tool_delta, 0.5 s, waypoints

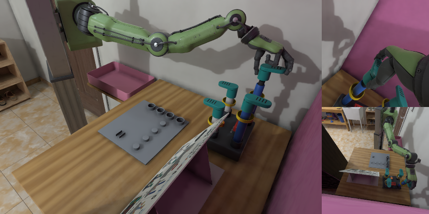R 399 342 656, 25 95 -18, 81 -31 -50, 80, tips 15 -1 124, 23 93 126, 6 95 125, -10 43 56. Base. Camera 662, 0 61 79, 100 0 0

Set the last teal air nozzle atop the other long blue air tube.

R500495514500499500486t502521500i499492500m502488499r500500500 B500500500
